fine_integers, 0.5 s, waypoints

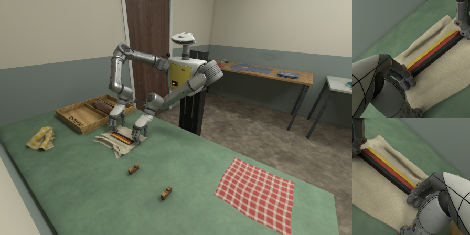R 725 -34 836, 1 0 -100, 99 16 1, 45, tips 14 20 134, 25 81 135, 6 82 135, -11 82 131. L 708 151 836, 1 0 -100, -100 0 -1, 45, tips 14 -20 134, 25 -81 136, 7 -82 135, -12 -82 131. Base. Camera 1195 766 1410, -70 -52 -50, -61 79 3
72484,-3442,83649,20295,23928,65,4456,1359,2037,13435,2476,8070,13540,634,8156,13550,-1138,8197,13144,70798,15085,83619,-22151,22195,-89,4505,1357,-2012,13404,2489,-8085,13555,678,-8188,13513,-1165,-8167,13136,0,0,0

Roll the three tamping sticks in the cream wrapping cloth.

72541,-3449,83288,20294,23931,78,3572,1454,2610,13434,2476,7569,13539,631,7642,13540,-1138,7697,13144,70759,15079,83350,-22163,22225,-39,3707,1459,-2519,13402,2482,-7606,13546,677,-7642,13504,-1165,-7667,13136,18,-3,0
